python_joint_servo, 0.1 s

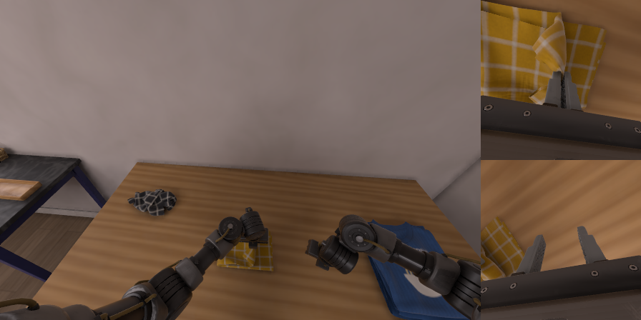R joints 42 37 -70 109 -79 -60 165, 452 -239 931, 38 -5 -93, -31 -95 -8, 51. L joints 21 -5 -35 73 -30 -81 67, 499 -4 869, 19 -6 -98, 3 -100 7, 4. Torso joints 945. Base. Head 7 41. Camera 134 10 1648, 75 9 -66, 12 -99 0
right.servo_j([0.730, 0.644, -1.222, 1.910, -1.374, -1.041, 2.883])
right.gripper.move(0.051)
left.servo_j([0.371, -0.090, -0.602, 1.279, -0.529, -1.415, 1.176])
left.gripper.move(0.004)
torso.move(0.945)
base.move(0.000, 0.000, 0.000)
head.move(0.122, 0.721)

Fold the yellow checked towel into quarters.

right.servo_j([0.729, 0.645, -1.222, 1.910, -1.372, -1.040, 2.881])
left.servo_j([0.401, -0.111, -0.641, 1.183, -0.493, -1.362, 1.177])
left.gripper.move(0.005)
